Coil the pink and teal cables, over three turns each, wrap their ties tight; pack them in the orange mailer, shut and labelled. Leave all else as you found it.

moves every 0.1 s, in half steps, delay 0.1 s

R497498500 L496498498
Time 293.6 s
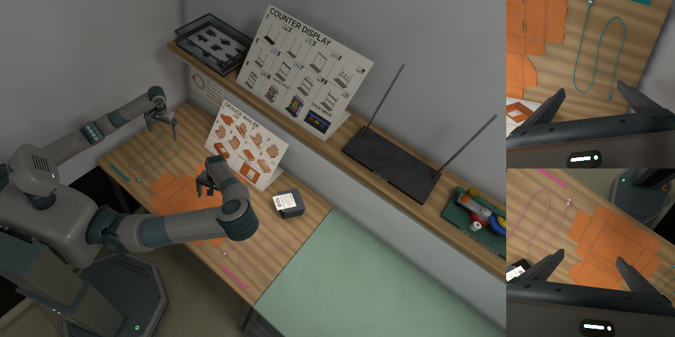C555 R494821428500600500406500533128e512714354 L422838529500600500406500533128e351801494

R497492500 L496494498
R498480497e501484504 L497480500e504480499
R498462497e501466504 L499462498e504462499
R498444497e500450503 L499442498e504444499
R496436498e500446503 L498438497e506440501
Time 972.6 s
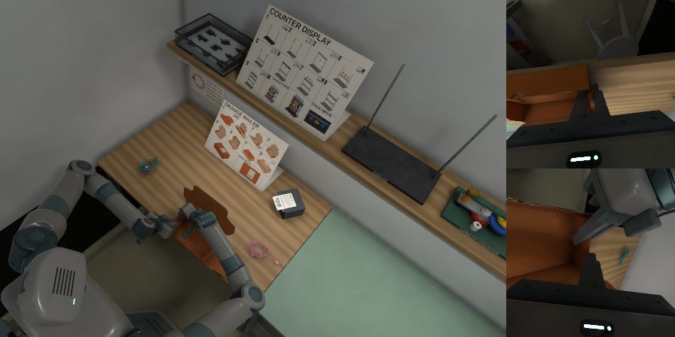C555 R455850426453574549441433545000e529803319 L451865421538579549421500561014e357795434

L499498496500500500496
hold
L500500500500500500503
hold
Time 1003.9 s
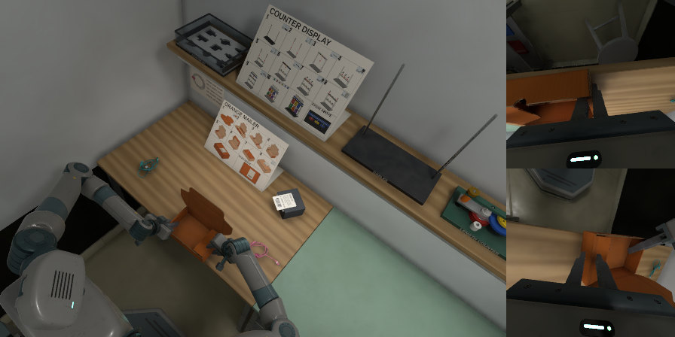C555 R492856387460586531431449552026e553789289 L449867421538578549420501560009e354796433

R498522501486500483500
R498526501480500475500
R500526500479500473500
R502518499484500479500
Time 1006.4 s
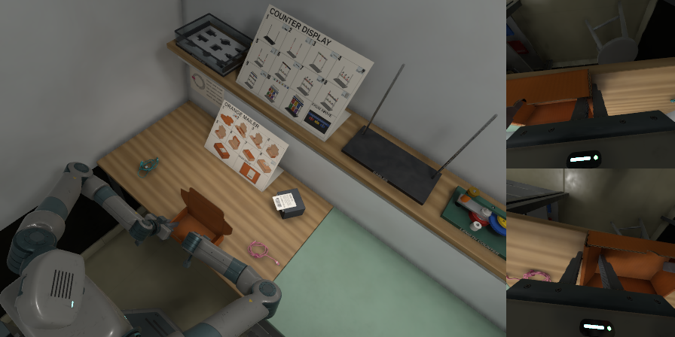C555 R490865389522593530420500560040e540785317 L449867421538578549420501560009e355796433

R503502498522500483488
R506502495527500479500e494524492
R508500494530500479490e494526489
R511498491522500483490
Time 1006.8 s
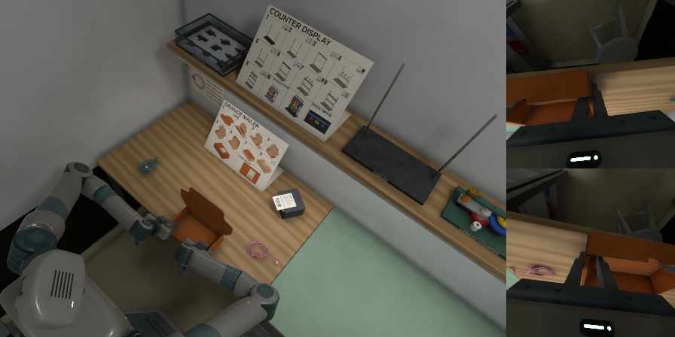C555 R491864389533584543420500561026e539789316 L449867421538578550420501560009e355796433

R511500491510498490490
R511500491
R508500494
hold
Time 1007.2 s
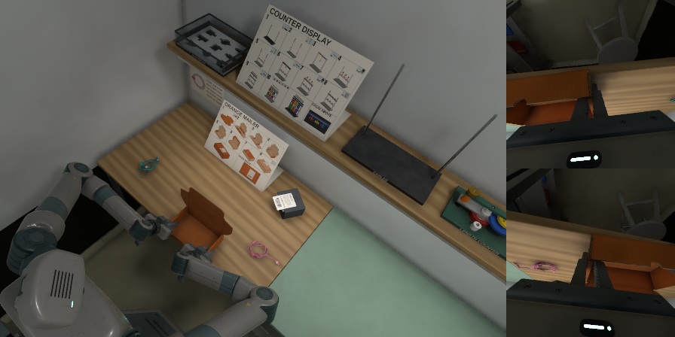C555 R492864388536578550420499560015e540792314 L449867421538578549420501560009e355796433

hold
R506500495499502498497
hold
R505500496497500500497
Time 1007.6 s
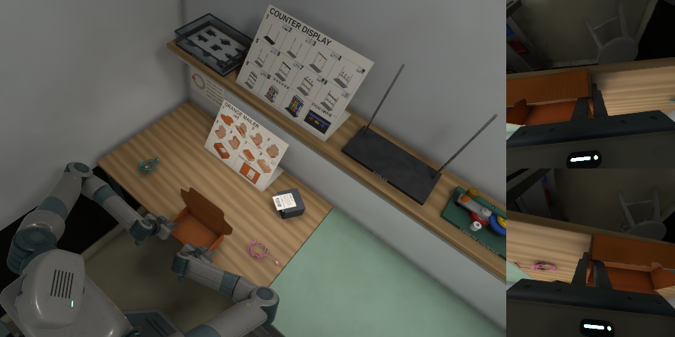C555 R492864388536578551420498560013e540792314 L449867421538578549420501560009e355796433

R505500496496500498500
R505500496496500498497
hold
R503500498499500498497
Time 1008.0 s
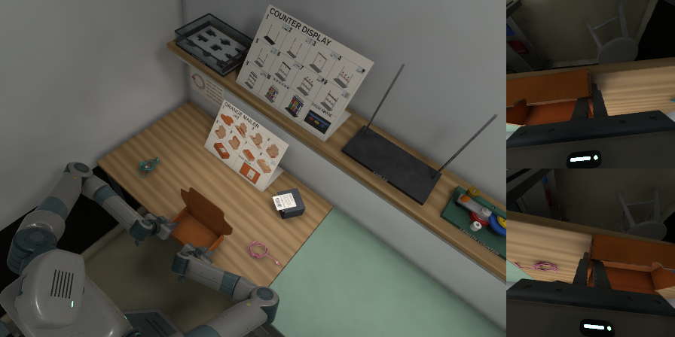C555 R493864388537578550420499560011e540792314 L449867421538578549420501560009e355796433

hold
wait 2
R502506499
R502512499
R502518499
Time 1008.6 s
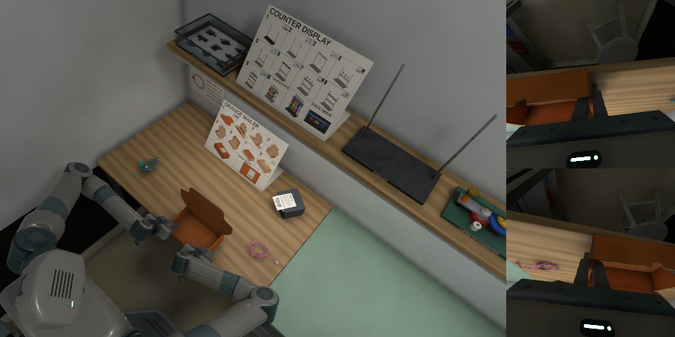C555 R493864387537578550420500560009e540792314 L449867421538578549420501560009e355796433

R502524499
R502528499
R502532499
R502534499
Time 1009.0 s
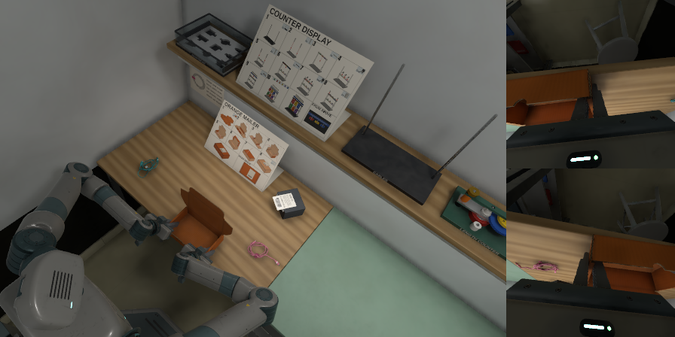C555 R493865387537578550420499561010e539793313 L449867421538578549420501560009e355796433

R502532499
R502532499
R502532499
R502536499
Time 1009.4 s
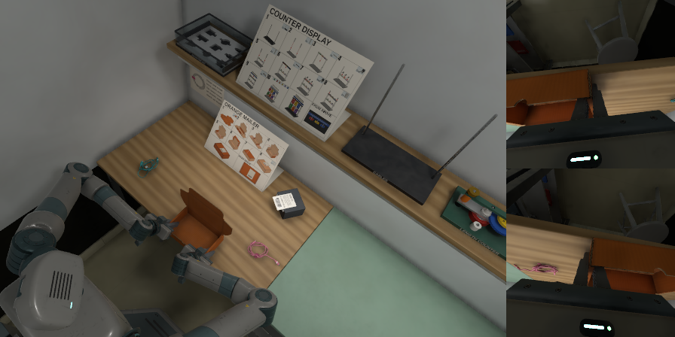C555 R493866387537578550420499560009e539794313 L449867421538578550420501560009e355796433

R503538498
hold
hold
R502526499 L499514498
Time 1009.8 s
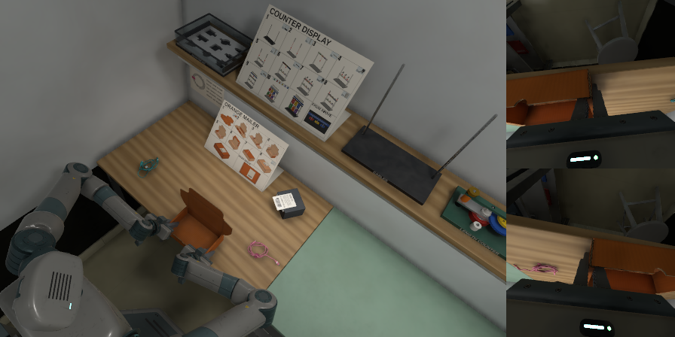C555 R493866387537578551420499560009e539794313 L449867421538578550420501560009e355796433

R503516500 L500508500
R506514508496500501500 L502506509
R509514518496502501500 L506506521500502503500
R513514533 L514506537
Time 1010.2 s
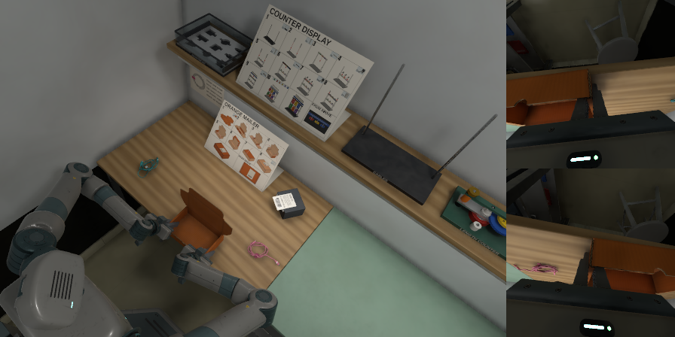C555 R493866388537578551420499560009e539795313 L449867421538578549420501560009e355796433

R516514543496504501500e489492521 L518506549500504503500e500476510
R519516551496504501500e487490525 L521506557500504503504e501472512
R520516555497504500500e484490528 L522506561500504503500e503474513
R519516551497504500500 L521506557500504500500e502480509
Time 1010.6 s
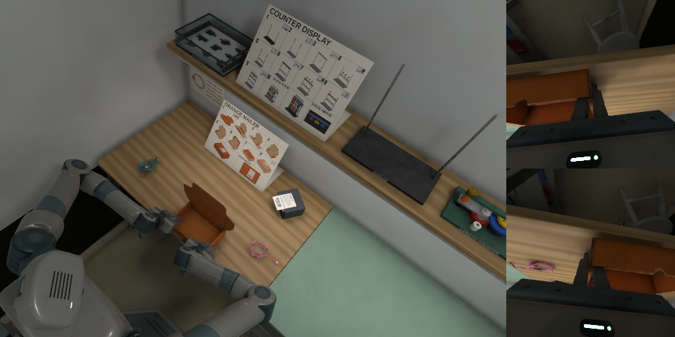C555 R495866395539578549422499562010e538793315 L452867429539578548422500562009e354793434

R517516545497504500500 L519506551500504500500
R515516536 L516506541
R512516526 L513506530
R509516515
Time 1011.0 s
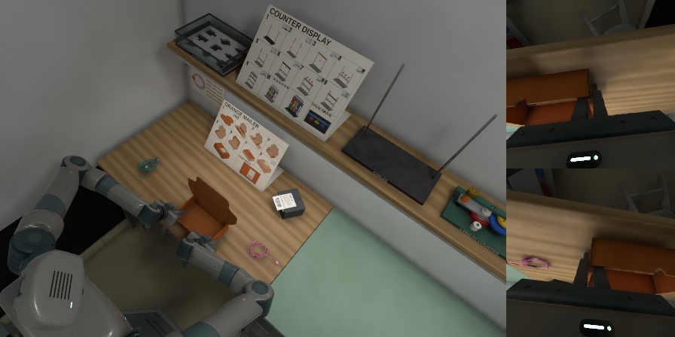C555 R497866402540578548423499564010e536792319 L455867437540579547423501564009e354789436

R506516508 L505506509
L502506506501500502500
hold
hold
R500500500500500500500 L500500500500500500500
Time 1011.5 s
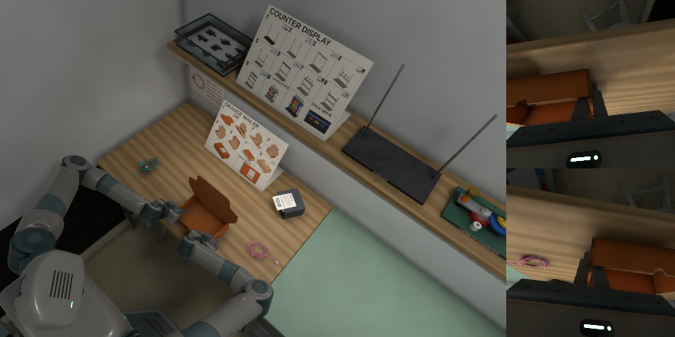C555 R498866403540578548423499564009e535792320 L456867438540579547423501564009e354789436

hold
hold
hold
hold
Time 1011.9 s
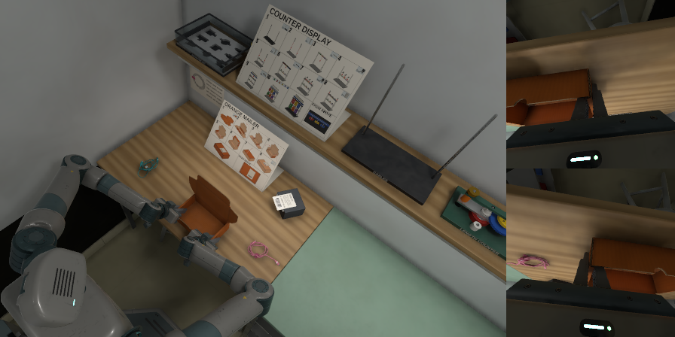C555 R498866404540578549423499564009e535792320 L456867439540579547423501564009e354789436

R500498497500500500500 L500498497
hold
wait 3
R500498497500500500519 L500498497500500500519
hold
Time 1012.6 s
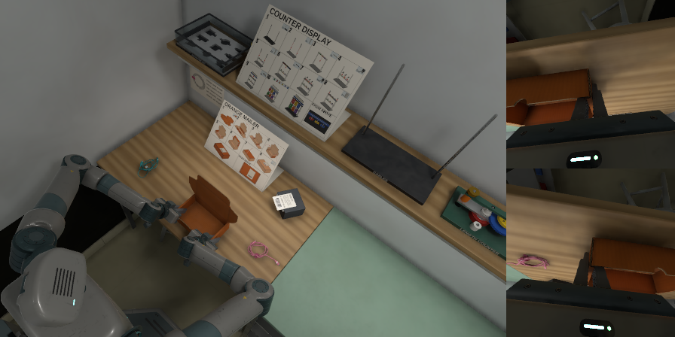C555 R498866403540578549423499564009e536792320 L456867439540579547423501564011e354789436

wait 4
R499502498
R502506499497500500500
R497494492 L494484492501500502500
R484462477 L482452476
